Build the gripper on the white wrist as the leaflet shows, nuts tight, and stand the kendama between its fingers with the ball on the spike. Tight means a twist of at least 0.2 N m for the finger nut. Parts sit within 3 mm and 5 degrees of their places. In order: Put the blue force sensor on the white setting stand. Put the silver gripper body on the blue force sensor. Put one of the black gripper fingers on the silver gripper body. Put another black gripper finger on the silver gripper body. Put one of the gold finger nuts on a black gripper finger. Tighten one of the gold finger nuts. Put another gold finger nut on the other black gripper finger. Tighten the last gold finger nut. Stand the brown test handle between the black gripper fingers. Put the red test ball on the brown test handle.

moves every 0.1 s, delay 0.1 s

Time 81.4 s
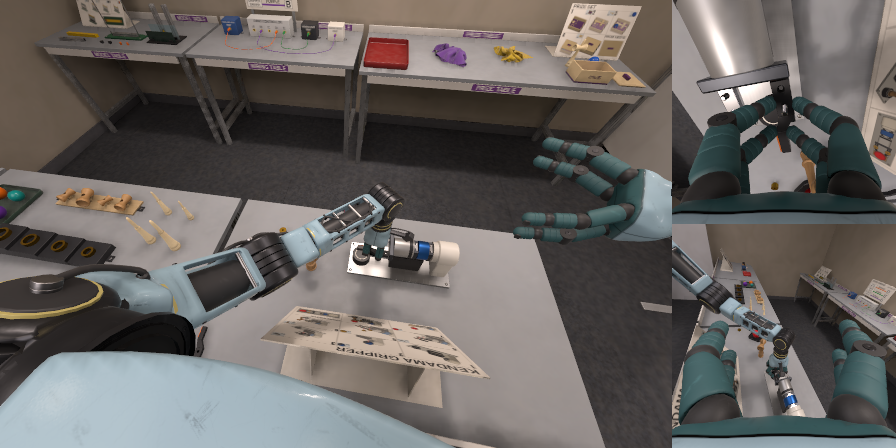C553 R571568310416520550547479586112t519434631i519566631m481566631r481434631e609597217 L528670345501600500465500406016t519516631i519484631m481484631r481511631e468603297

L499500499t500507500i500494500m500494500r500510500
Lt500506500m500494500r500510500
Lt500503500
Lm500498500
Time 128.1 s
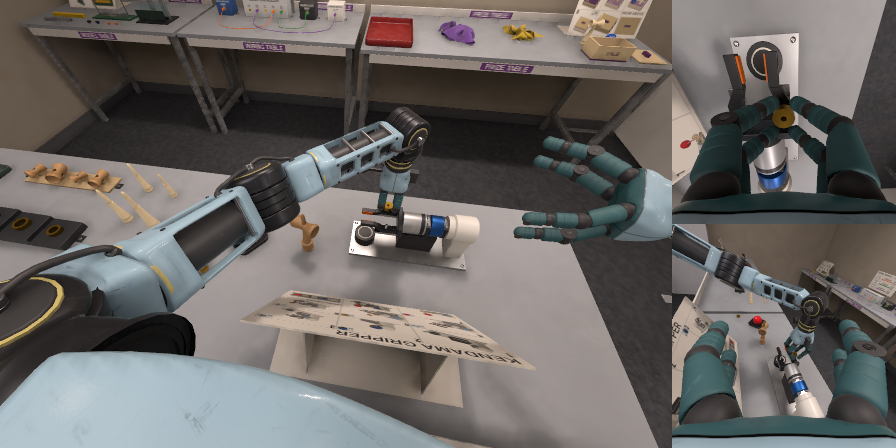C553 R571568310416520550547479586112t519434631i519566631m481566631r481434631e609597217 L535633358501600500503500600010t519513631i519487631m481487631r481513631e472578313

L499500499500425501500e507505494
L498499499500425501500
L498499498500425500500
L498499499500425500500
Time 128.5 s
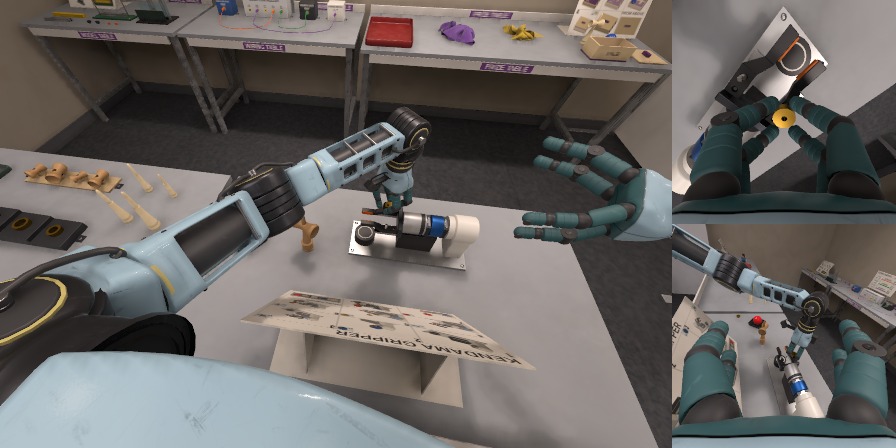C553 R570568310416520550547479586112t519434631i519566631m481566631r481434631e609597217 L535633358500600499428500569010t519513631i519487631m481487631r481513631e473580312

L498500499500424500500t500495500i500505500m500505500r500495500
L498501499500424500500
L499503499500429500500t500494500i500505500m500505500r500495500
L499502499500450500500t500494500i500505500m500505500r500495500
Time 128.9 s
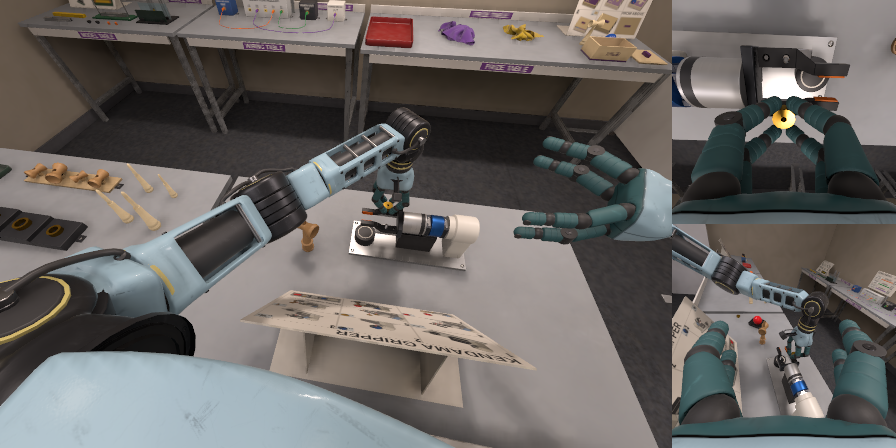C553 R570568310416520550547479586112t519434631i519566631m481566631r481434631e609597217 L534633358500600500400500494001t519508631i519491631m481491631r481509631e474581311

L499501499500475500500t500497500i500503500m500503500r500497500
L498500499500495500500t500496498i500506497m500506497r500495497
L498500499500508500500t500491496i500513494m500513494r500488494
L498500499500530500500t500489494i500517491m500516492r500484492
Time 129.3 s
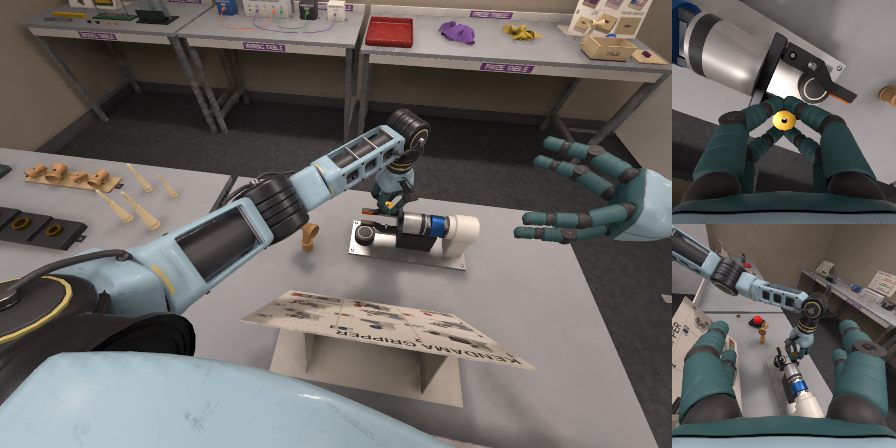C553 R570568310416520550547479586112t519434631i519566631m481566631r481434631e609597217 L535634358500600499403500474000t519506631i519494631m481494631r481506630e474581310

L498499499500552499500i500516492r500485493
L498499499500569499500e499497502
L499499499500576499500
L499499499500579500500t499491496
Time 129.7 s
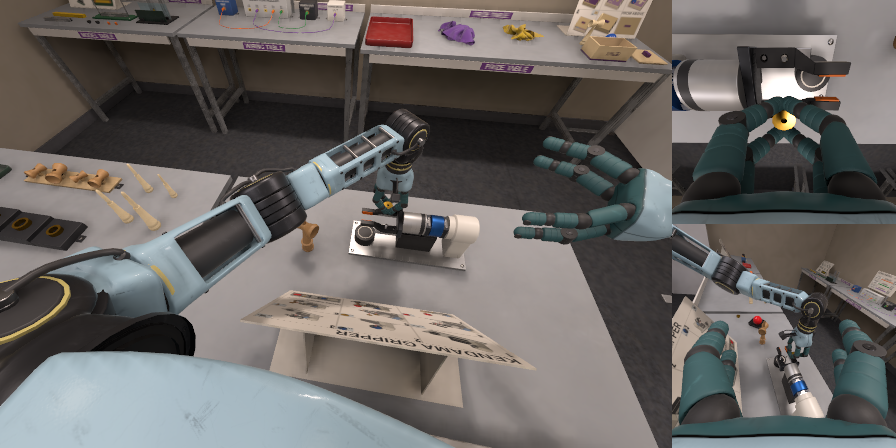C553 R570568310416520550547479586112t519434631i519566631m481566631r481434631e609597217 L534634358500600499407501537000t519505630i519494631m481494630r481506630e473581311

L499499499501580500500
L498499499501580500500
L498499499500580499500
L498499499500580499500
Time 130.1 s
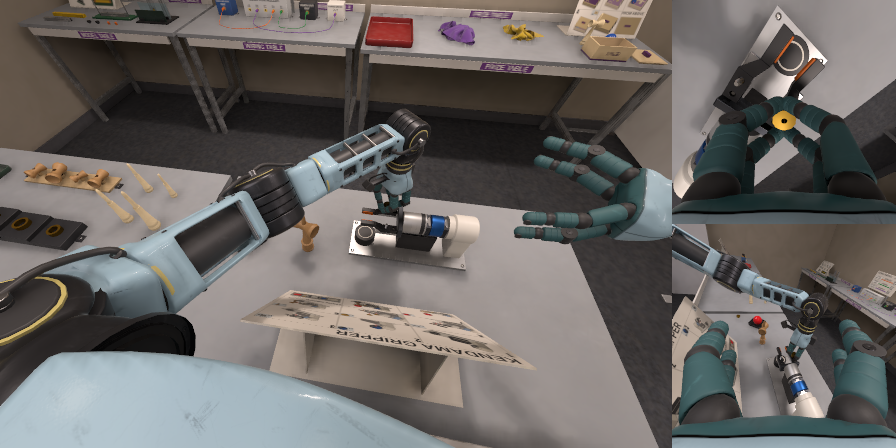C553 R571567310416520550547479586112t519434631i519566631m481566631r481434631e609597217 L535634358500600500470500595000t519505631i519494631m481494630r481506631e472579312

L498499499500580500500
L498499499500580500500
L498499499500580500500
L498499499500580499500
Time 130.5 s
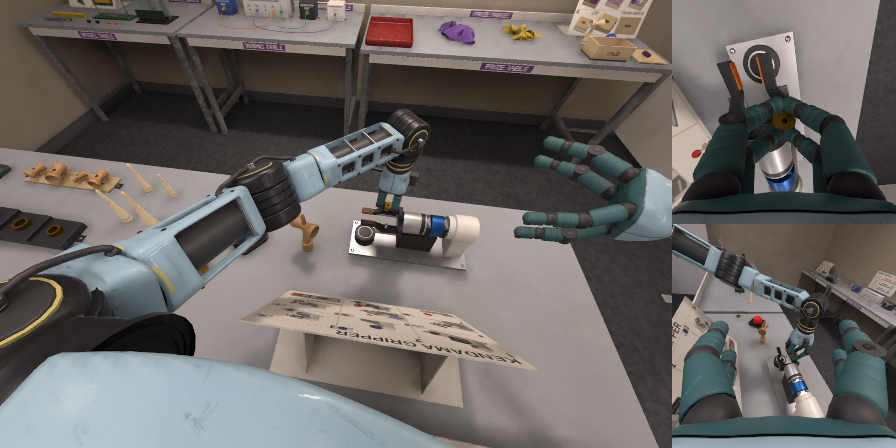C553 R570567310416520550547479586112t519434631i519566631m481566631r481434631e609597217 L535634358500600499554501584000t519505631i519494631m481494630r481506631e472576314

L499499499500580499500e500497500
L499499499500580499500
L499499499500580499500
L499499499500580499500
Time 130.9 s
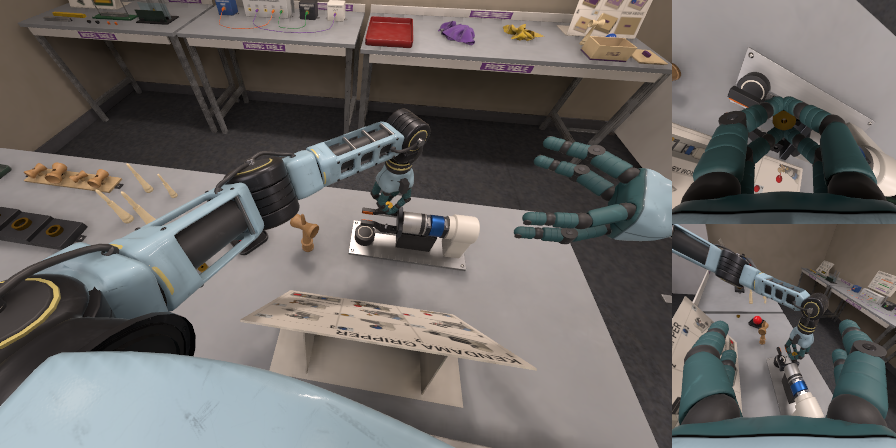C553 R570568310416520550547479586112t519434631i519566631m481566631r481434631e609597217 L535634358500600499599500511000t519505631i519494631m481494630r481506631e472575314

L498499499500580499500
L498499499501580499500
L498499499500580499500
L499499499500580499500
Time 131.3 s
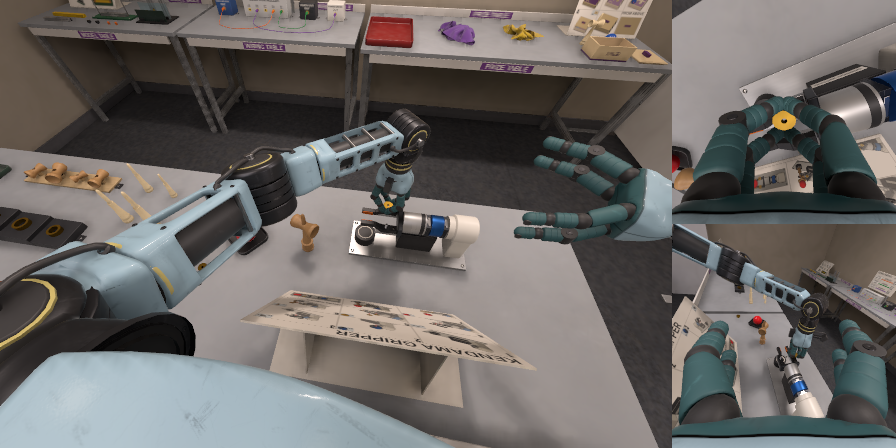C553 R571568310416520550547479586112t519434631i519566631m481566631r481434631e609597217 L535634358500600500572500430000t519505631i519494631m481494630r481506631e471574315

L499499499500580500500
L499499499500580499500
L498500499500580499500
L498500499500580499500
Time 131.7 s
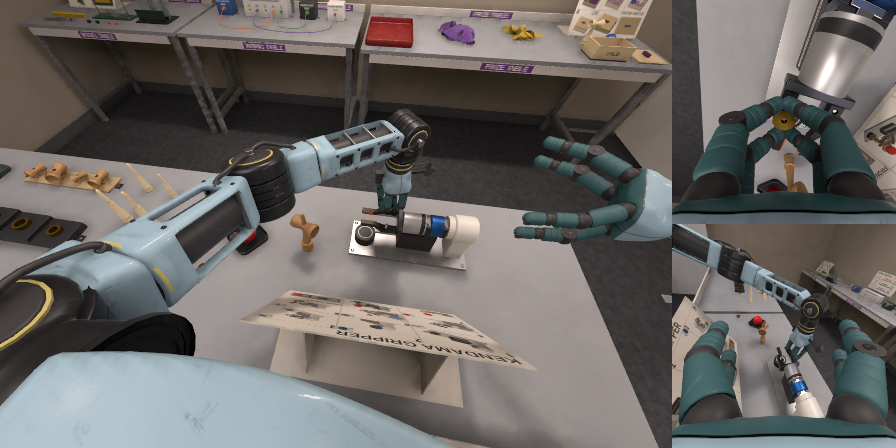C553 R571568310416520550547479586112t519434631i519566631m481566631r481434631e609597217 L535634358500600499491499400000t519505631i519494631m481494630r481506631e471572316

L498499499500576500500m500514493
L498499499500556500500t500495497i500510495m500509496r500491496
Lt500502499i500501498m500500499r500500499
Lt500508500i500494500m500493500r500507500
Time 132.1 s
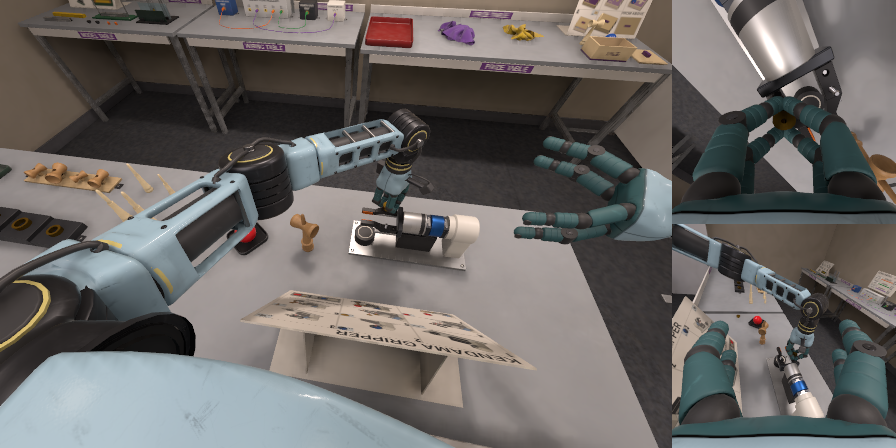C553 R570568310416520550547479586112t519434631i519566631m481566631r481434631e609597217 L534634358500600499430500428000t519506630i519493631m481494631r481506631e470571316

Li500494500
Li500494501m500494501r500506501
Lm500497501
Lr500501500
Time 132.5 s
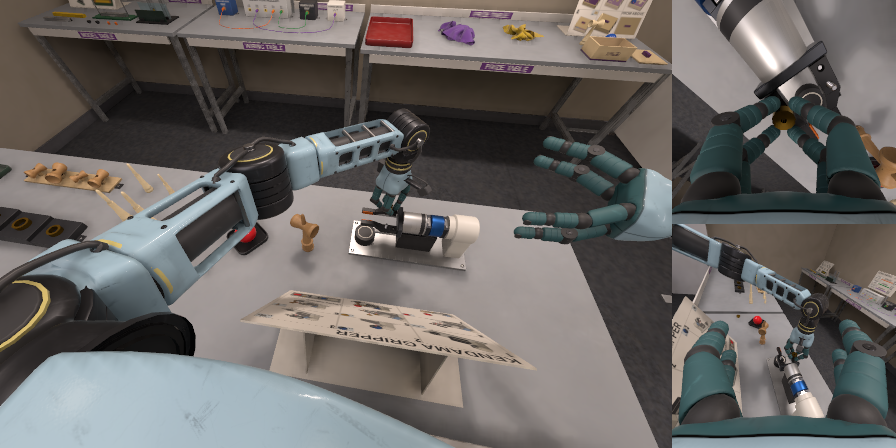C553 R571568310416520550547479586112t519434631i519566631m481566631r481434631e609597217 L534634358500600499428500430010t519513631i519487631m481487631r481513631e471571316

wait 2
L499498499501477500500e501505497
L499496498501454500500
L499496498501435500500
L499497499501428500500
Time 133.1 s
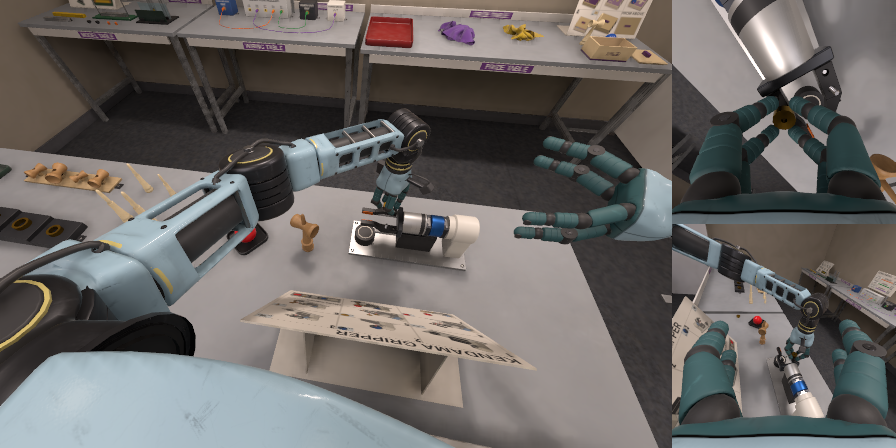C553 R571568310416520550547479586112t519434631i519566631m481566631r481434631e609597217 L535633358500600500450500413010t519513631i519487631m481487631r481513631e470572316

L498499499500425500500
L498500499500425499500
L498499499500425499500
L498499499500425499500
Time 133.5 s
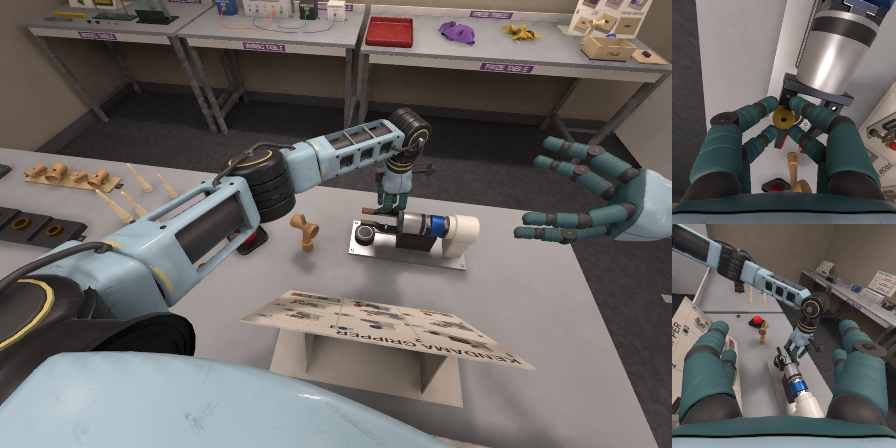C553 R570568310416520550547479586112t519434631i519566631m481566631r481434631e609597217 L535633358500600500530500404010t519513631i519487631m481487631r481513631e470573315

L498499499500424500500
L499499499500424500500
L499500499500424500500
L499499499500425500500e504506496
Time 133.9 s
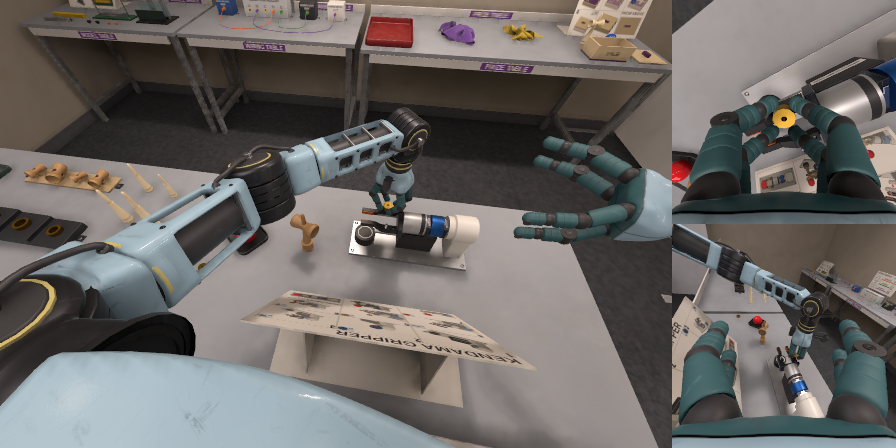C553 R571568310416520550547479586112t519434631i519566631m481566631r481434631e609597217 L535633358500600500591500458010t519513631i519487631m481487631r481513631e471574315

L498500499500425500500
L498499498500425500500
L499499499500425500500
L499499499500425500500
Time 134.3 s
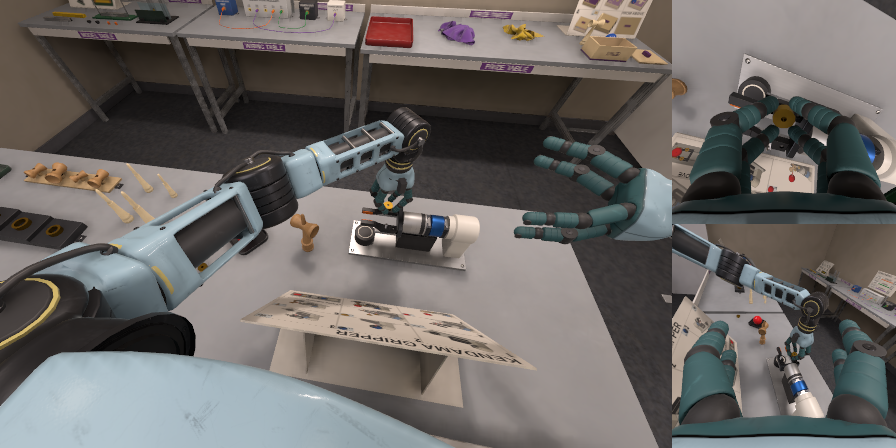C553 R570567310416520550547479586112t519434631i519566631m481566631r481434631e609597217 L535633358500600500592500539010t519513631i519487631m481487631r481513631e471576314

L499500499500425500500
L498500499500425500500
L498499499500424500500
L498499499500424500500e505506495
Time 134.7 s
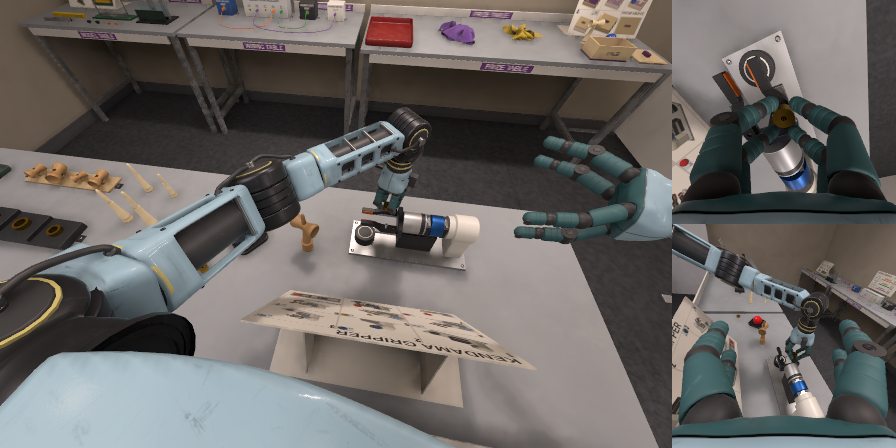C553 R570567310416520550547479586112t519434631i519566631m481566631r481434631e609597217 L535633358500600500534500594010t519513631i519487631m481487631r481513631e472577313

L498499499500424500500
L498500498500425500500
L499500498500425500500
L499500498500425500500
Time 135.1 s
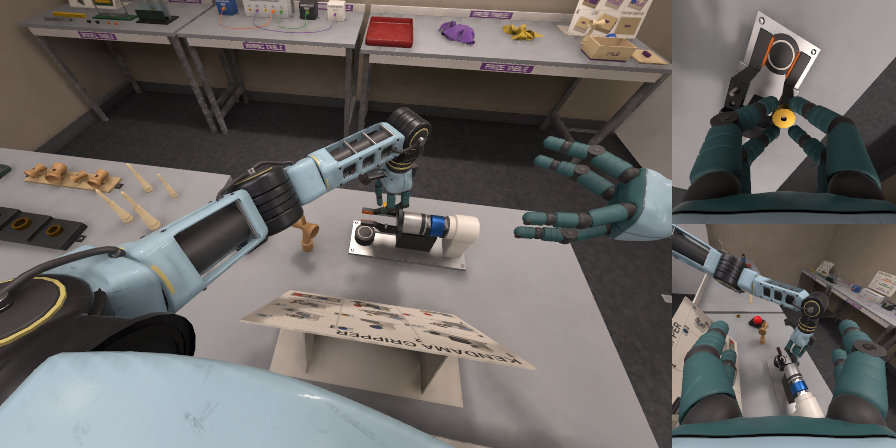C553 R570567310416520550547479586112t519434631i519566631m481566631r481434631e609597217 L535633358500600500452500588010t519513631i519487631m481487631r481513631e473579312

L498499499500425500500
L498499500500425499500t500496501i500506500m500506500r500496501
L498501499500425499500
L498503499500429499500t500495500i500506500m500506500r500495500
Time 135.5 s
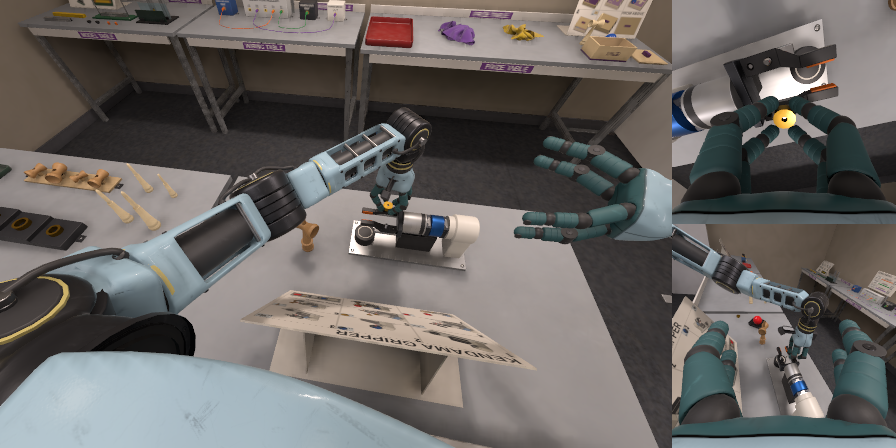C553 R570567310416520550547479586112t519434631i519566631m481566631r481434631e609597217 L535633358500600500403500524006t519511631i519489631m481489631r481511631e473581311

L498503499500449500500t500494500i500506500m500505500r500494500
L499501499500474500500t500496498i500505498m500505498r500495498
L499500499500494500500t500494497i500509495m500509495r500491495
L499500499500508500500t500490495i500514493m500515493r500486493e503500497
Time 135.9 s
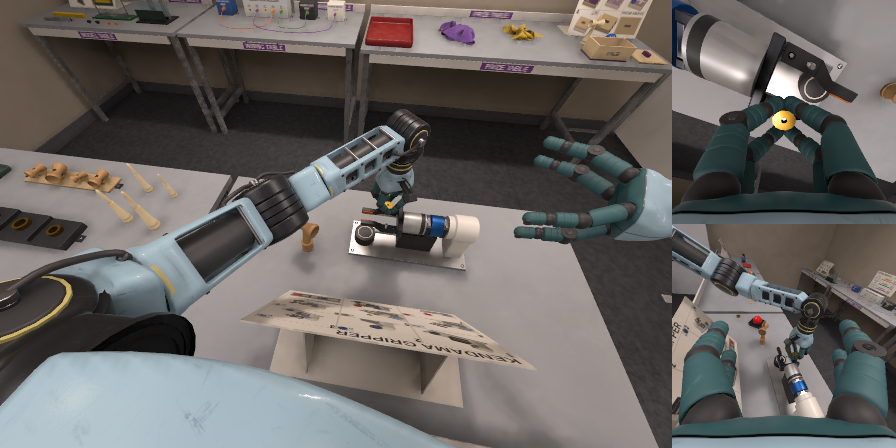C553 R570567310416520550547479586112t519434631i519566631m481566631r481434631e609597217 L535634358500600500404500472000t519507631i519494631m481493632r481507631e474582310

L498499499500530500500
L498499499500552500500
L498499499500569500500t500493497i500511495m500511495r500489495
L498499499500577500500t499492497i500513494m500512494r500487494
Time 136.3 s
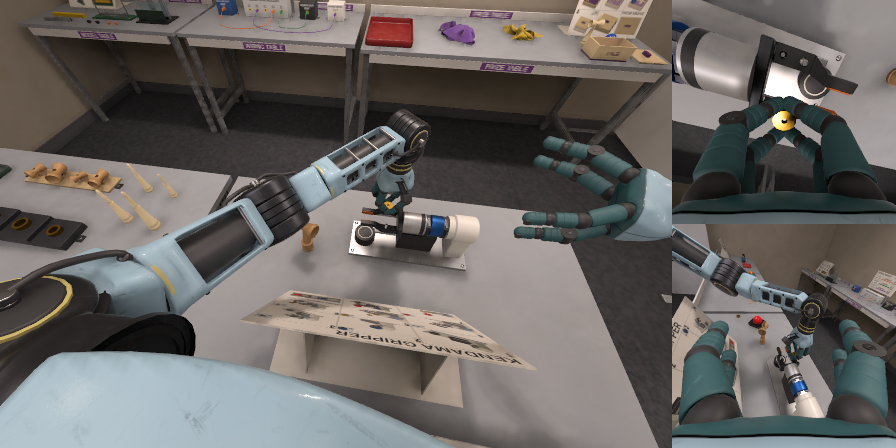C553 R570568310416520550547479586112t519434631i519566631m481566631r481434631e609597217 L535634358500600500400500506000t519505630i519494631m481496631r481506630e474581311

L498499499500579500500i500513494m500512494r500487494
L499499499500580500500t499492496i500514493m500513493r500486493
L499499499500580500500t500493496
L498499499500580500500
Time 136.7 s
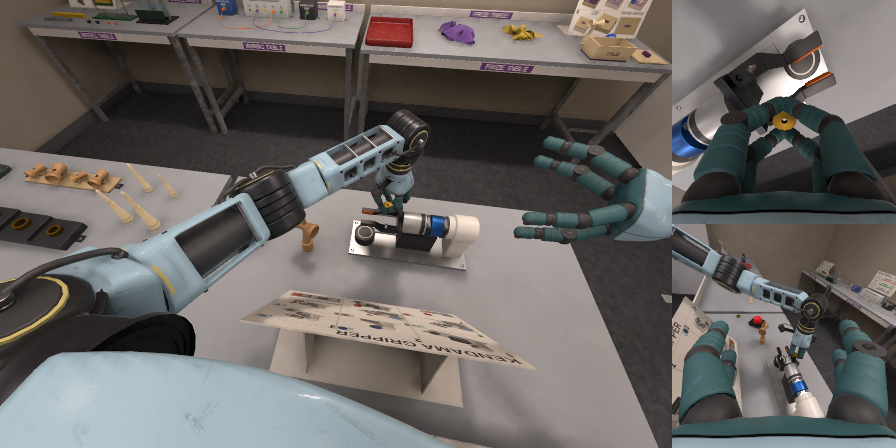C553 R570568310416520550547479586112t519434631i519566631m481566631r481434631e609597217 L535634358500600500440500580000t519503630i519496631m481497630r481505630e473579312

L498499499500580500500
L498499499500580500500
L498499499500580500500e500497501
L498499499500580500500
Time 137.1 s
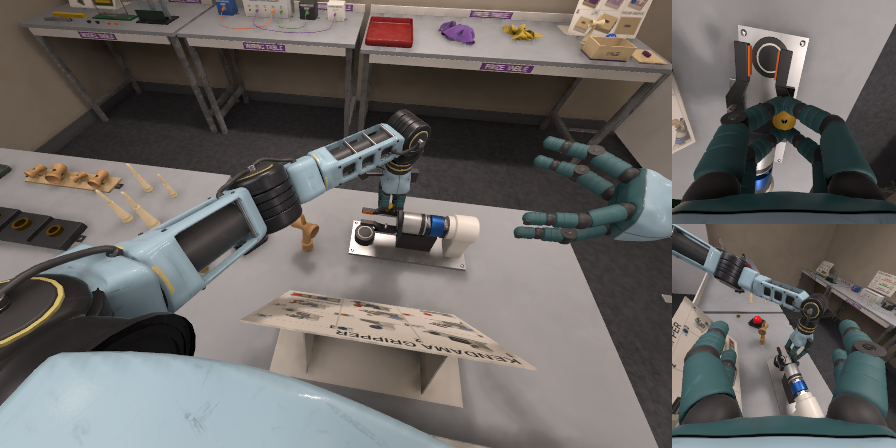C553 R570568310416520550547479586112t519434631i519566631m481566631r481434631e609597217 L535634358500600500524500597000t519503630i519495631m481497630r481505631e472577313

L498499499500580500500
L498499499500580500500
L499499499500580499500
L499500499500580499500
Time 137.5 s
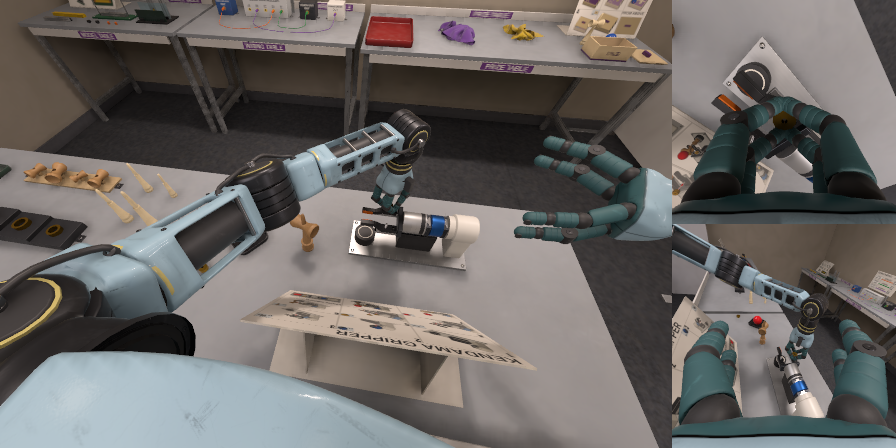C553 R570567310416520550547479586112t519434631i519566631m481566631r481434631e609597217 L534634358500600500590500543000t519503629i519495631m481496630r481506631e471576314

L499500499500580500500
L499500498500580500500
L499499498500580500500
L498500498500580500500
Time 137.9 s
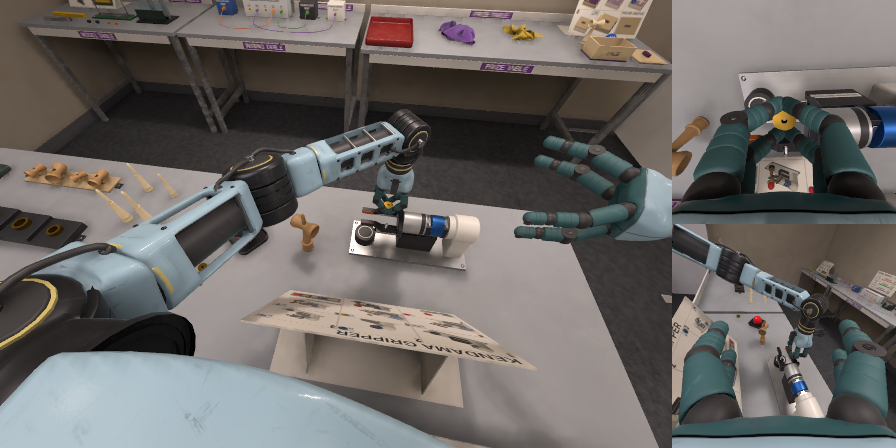C553 R571567310416520550547479586112t519434631i519566631m481566631r481434631e609597217 L535634358500600500591500458000t519503629i519494631m481496631r481506631e471574315

L498499499500580500500
L498499499500580500500
L498500499500580500500
L498500499500580500500e501499499
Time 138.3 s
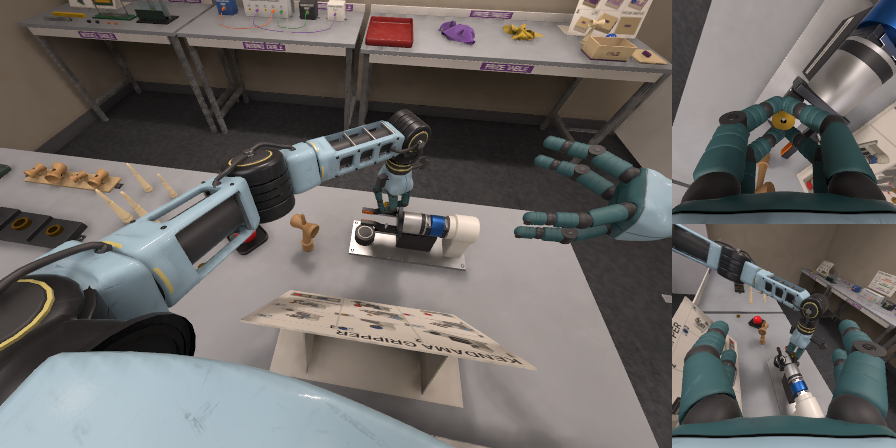C553 R571567310416520550547479586112t519434631i519566631m481566631r481434631e609597217 L535634358500600500525501403000t519504630i519493632m481496631r481506631e470572316

L498500499500580500500
L498500499500576500500
L499500499500556500500t499496498i500511494m500509495r500490495
Lt499504500i500501497m500499498r500499498
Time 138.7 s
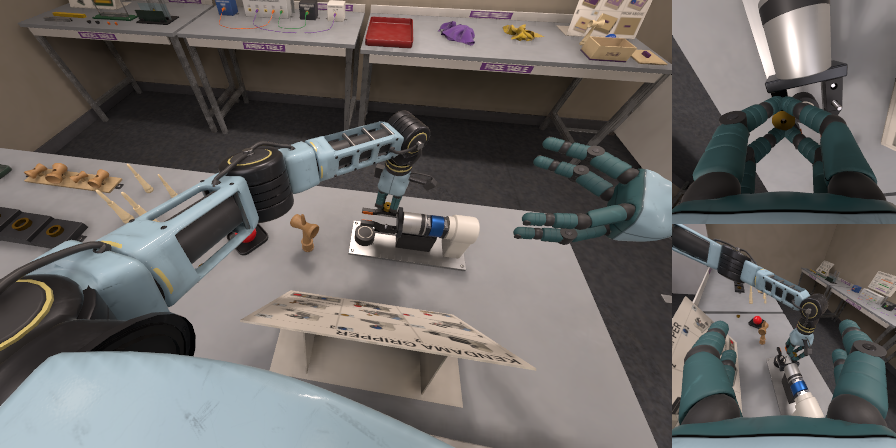C553 R571568310416520550547479586112t519434631i519566631m481566631r481434631e609597217 L535635358500600501442501418000t519504630i519493632m481496631r481506631e470572316

Lt500509501i500495499m500492500r500506500
Li500494500m500492501r500506500
Lt500506501
Lm500496501
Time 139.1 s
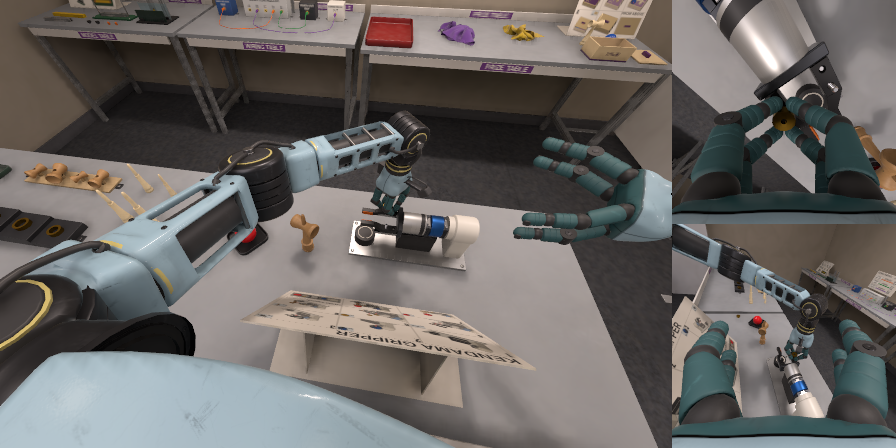C553 R571568310416520550547479586112t519434631i519566631m481566631r481434631e609597217 L535635358500600501429501430007t519512630i519489631m481489631r481511631e470572316

Lm500498500
L498499499m500499500
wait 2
L498497499499477500500
L498496499499454500500
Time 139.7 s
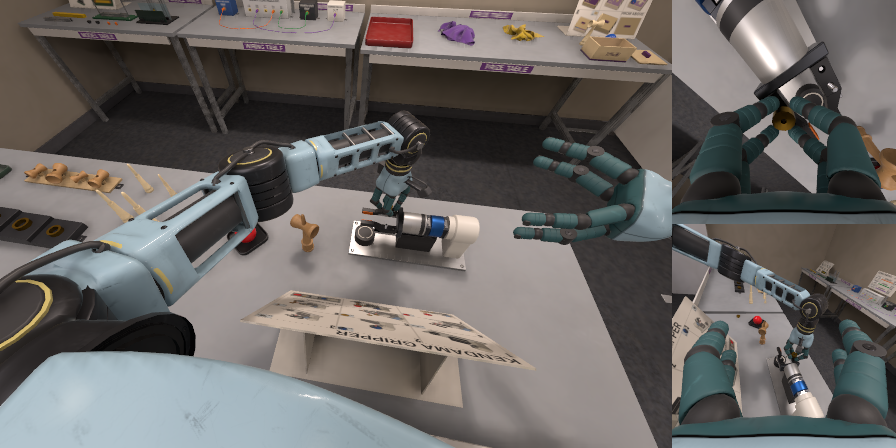C553 R571568310416520550547479586112t519434631i519566631m481566631r481434631e609597217 L535635358500600501429501430010t519513631i519487631m481487631r481513631e470572316

L499496499499435500500
L499497499500428500500
L499498499500426500500
L498499499500425500500
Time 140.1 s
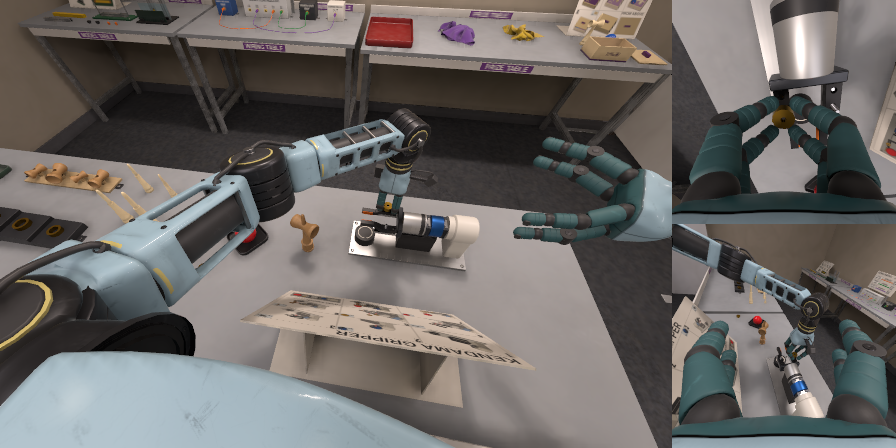C553 R570568310416520550547479586112t519434631i519566631m481566631r481434631e609597217 L535634358500600499489499401010t519513631i519487631m481487631r481513631e471572315

L498499499500425500500
L498499499500425500500e504506498
L498499499500425500500
L498500499500425501500
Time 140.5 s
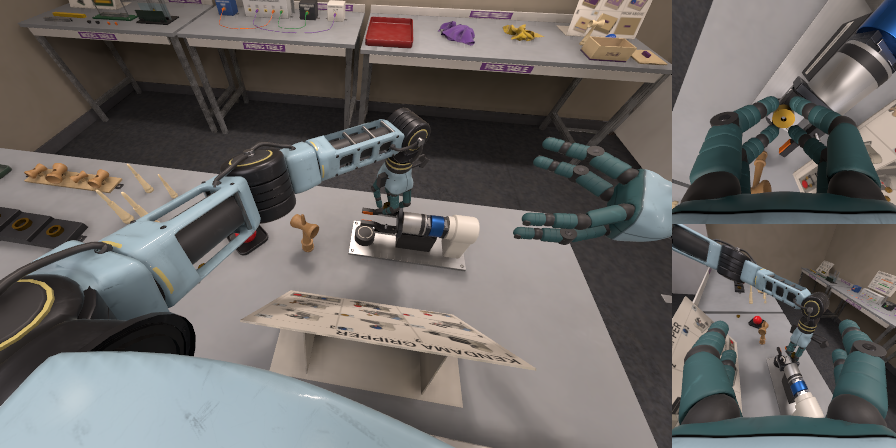C553 R570568310416520550547479586112t519434631i519566631m481566631r481434631e609597217 L535633358500600499566499425010t519513631i519487631m481487631r481513631e471574315

L498499499500425501500
L498499499500425501500
L498499499501425500500
L499500499501425500500
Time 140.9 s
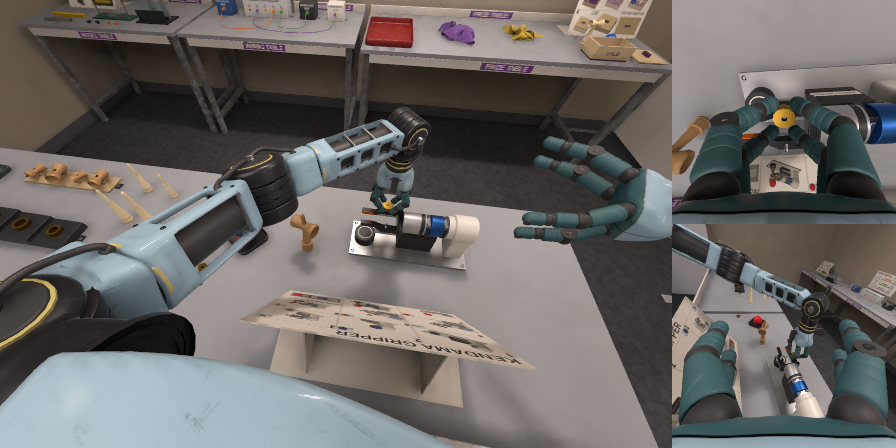C553 R570568310416520550547479586112t519434631i519566631m481566631r481434631e609597217 L534633358500600499600500498010t519513631i519487631m481487631r481513631e471575315

L499500499501425500500
L499499499500425500500e506506496
L499499499500425500500
L498500498499424500500
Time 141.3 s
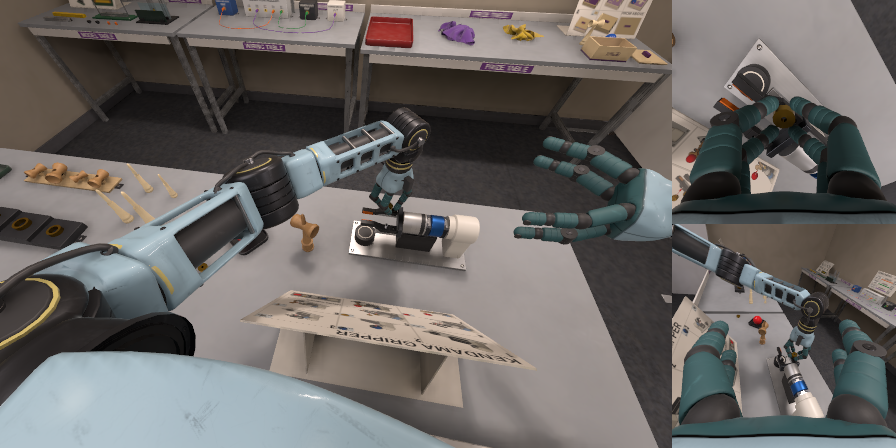C553 R571568310416520550547479586112t519434631i519566631m481566631r481434631e609597217 L535633358500600500569500572010t519513631i519487631m481487631r481513631e472576314

L498500499500424501500
L498499499500425501500
L498499499500425501500
L498499498500425500500
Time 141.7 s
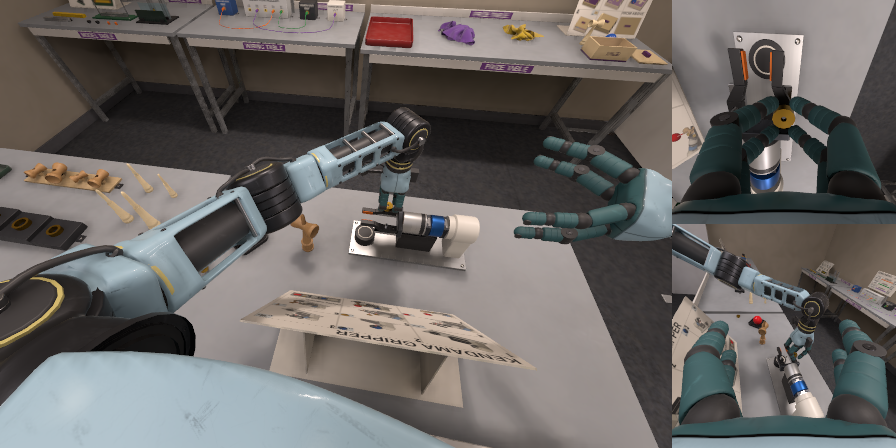C553 R570568310416520550547479586112t519434631i519566631m481566631r481434631e609597217 L535633358500600500493500600010t519513631i519487631m481487631r481513631e473578313

L498500499500425500500
L499499499500425500500
L499500499500425500500
L499500499500425500500t500496500i500505500m500505500r500495500e506506494
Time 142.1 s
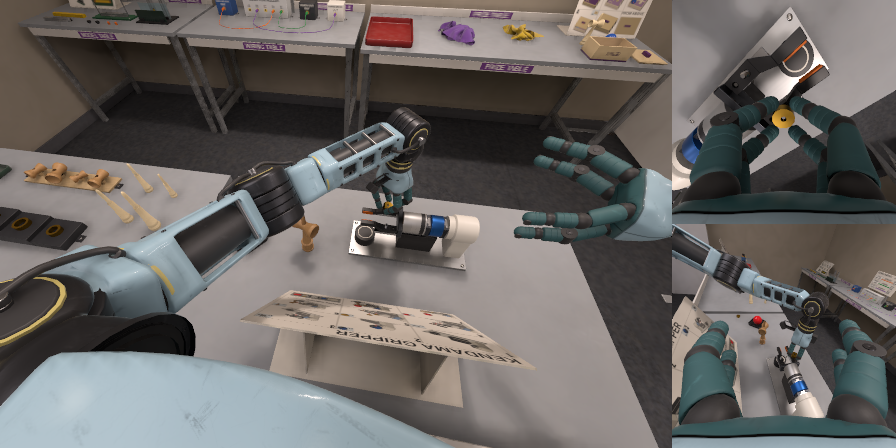C553 R570568310416520550547479586112t519434631i519566631m481566631r481434631e609597217 L535633358500600499422500562010t519513631i519487631m481487631r481513631e473579312

L498501499500425500500
L498502499500429500500t500496500i500505500m500505500r500495500
L498502498500450500500t500496500i500505500m500505500r500495500
L498502499500474500500t500496500i500505500m500505500r500495500
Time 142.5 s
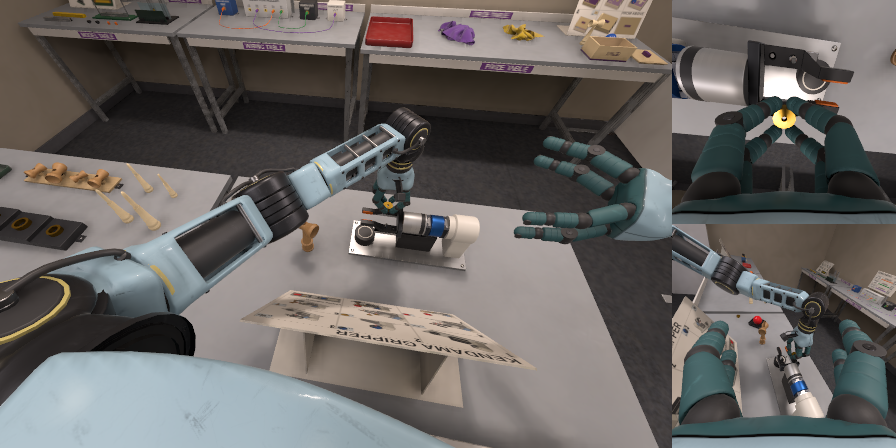C553 R570567310416520550547479586112t519434631i519566631m481566631r481434631e609597217 L535634358500600499401500486002t519509631i519492631m481491631r481508631e474581310

L498500499500494500500t500496500m500501500r500501500
L498500499500508500500t500498499i500505498m500505498r500496498
L498500499500530500500t500494497i500511495m500511495r500489495
L498500499500552500500t500493497i500512494m500513495r500487495
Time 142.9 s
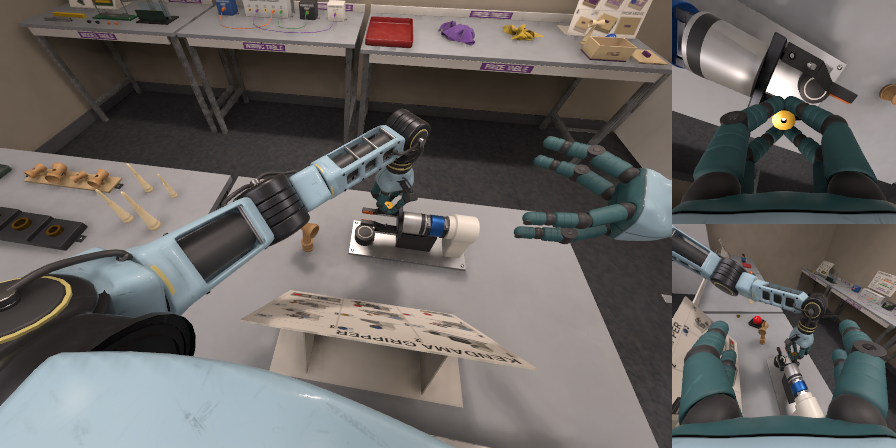C553 R570567310416520550547479586112t519434631i519566631m481566631r481434631e609597217 L535634358500600499403500478000t519507631i519494632m481493631r481507631e474581310

L498499499500569499500m500512495
L498499499500577499500t500493497i500513494m500513494r500487494
L498499499500579499500t500492496i500515493m500514493r500485493
L498499499500580500500t500491496i500516492m500515492r500484492
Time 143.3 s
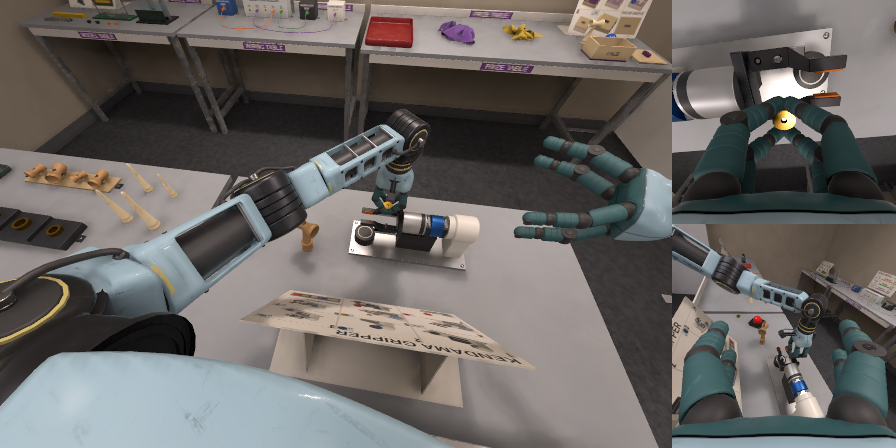C553 R570567310416520550547479586112t519434631i519566631m481566631r481434631e609597217 L534634358500600499412500548000t519506631i519494631m481494631r481506631e473579312

L498499499500580500500
L498499499500580500500
L498499499500580499500e500496502
L498499499500580499500
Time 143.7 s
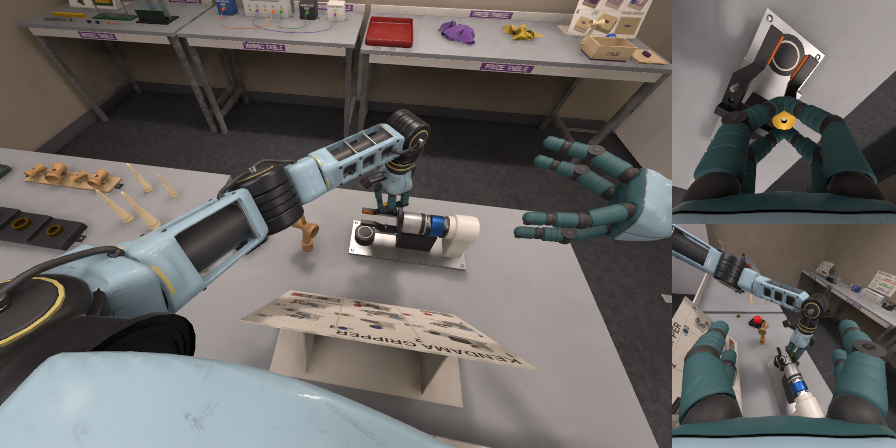C553 R570567310416520550547479586112t519434631i519566631m481566631r481434631e609597217 L534634358500600499481500598000t519504630i519496631m481497630r481504631e472577313

L498500499500580499500
L498500499500580499500
L498500499500580499500
L498499499500580499500
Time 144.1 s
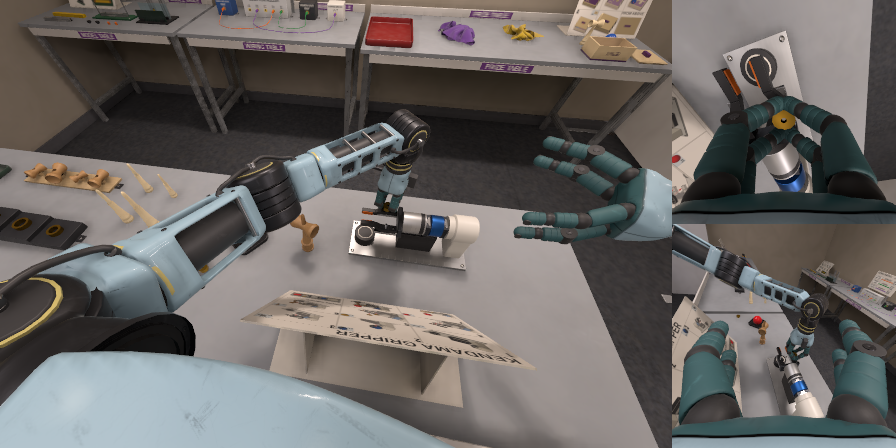C553 R570568310416520550547479586112t519434631i519566631m481566631r481434631e609597217 L534634358500600499564501577000t519505630i519494632m481497630r481505631e472576314

L498499499500580499500
L498499499500580500500
L499499499500580499500
L499500499500580499500
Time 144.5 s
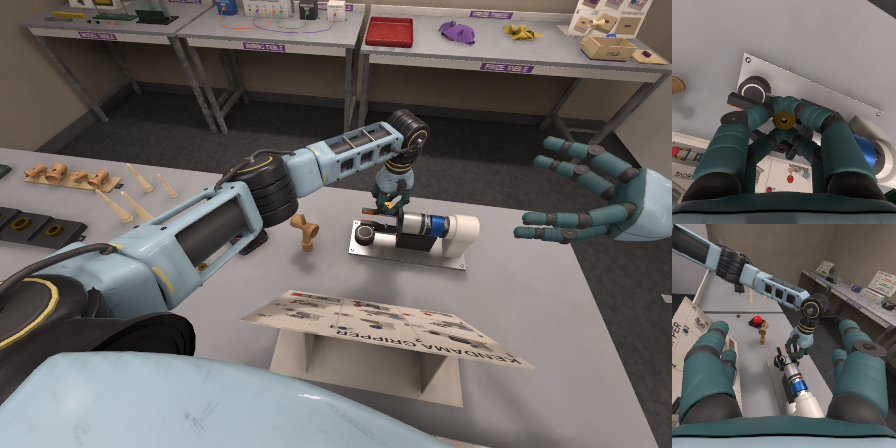C553 R570568310416520550547479586112t519434631i519566631m481566631r481434631e609597217 L534634358500600499600500499000t519505630i519494632m481497630r481506631e471574315

L498500499500580499500e501499500
L498500499500580499500
L498500499500580499500
L498500499500580499500
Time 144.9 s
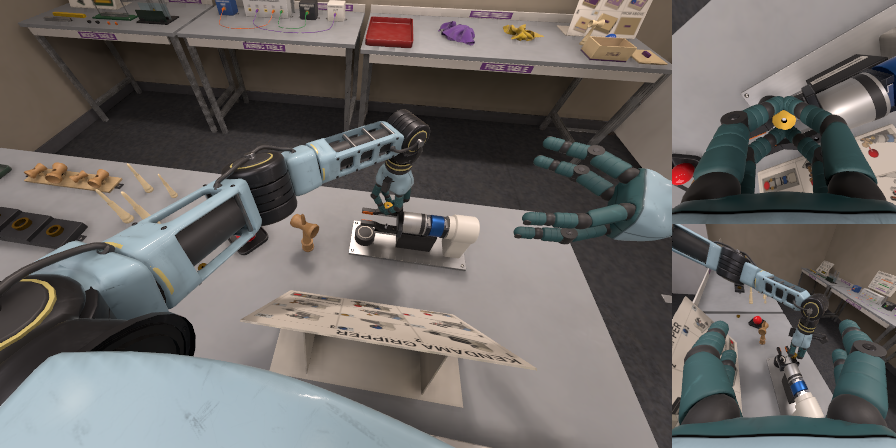C553 R571568310416520550547479586112t519434631i519566631m481566631r481434631e609597217 L534634358500600499563500422000t519505630i519494632m481496630r481507632e471574315

L498499499500580500500
L498499499500580500500
L498500499500580500500
L498500499500576499500
